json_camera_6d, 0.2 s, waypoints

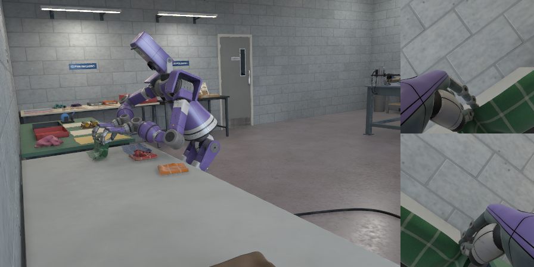R -657 30 2059, -50 85 -15, -72 -50 -48, 0, tips 19 49 120, 24 57 126, 5 51 124, -12 48 121. L -556 57 1882, -50 85 -15, 72 51 48, 0, tips 19 -50 120, 31 -57 126, 4 -53 124, -13 -50 121. Base. Camera 1257, -5 -98 -18
{"right": {"position": [-0.657, 0.030, 2.059], "rotation": [0.483, 0.135, -0.865, -0.718, -0.505, -0.479], "gripper": 0.000, "thumb": [0.019, 0.049, 0.120], "index": [0.024, 0.057, 0.126], "middle": [0.005, 0.051, 0.124], "ring": [-0.012, 0.048, 0.121]}, "left": {"position": [-0.556, 0.057, 1.882], "rotation": [-0.480, -0.136, 0.867, 0.718, 0.508, 0.477], "gripper": 0.000, "thumb": [0.019, -0.050, 0.120], "index": [0.031, -0.057, 0.126], "middle": [0.004, -0.053, 0.124], "ring": [-0.013, -0.050, 0.121]}, "base": [0.000, 0.000, 0.000]}

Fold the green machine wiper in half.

{"right": {"position": [-0.644, 0.037, 2.067], "rotation": [0.483, 0.135, -0.865, -0.695, -0.542, -0.472], "gripper": 0.000, "thumb": [0.020, 0.070, 0.108], "index": [0.019, 0.034, 0.115], "middle": [0.005, 0.044, 0.120], "ring": [-0.012, 0.048, 0.121]}, "left": {"position": [-0.544, 0.065, 1.890], "rotation": [-0.480, -0.135, 0.867, 0.695, 0.545, 0.469], "gripper": 0.000, "thumb": [0.019, -0.072, 0.108], "index": [0.020, -0.038, 0.117], "middle": [0.004, -0.046, 0.120], "ring": [-0.013, -0.050, 0.122]}, "base": [0.000, 0.000, 0.000]}
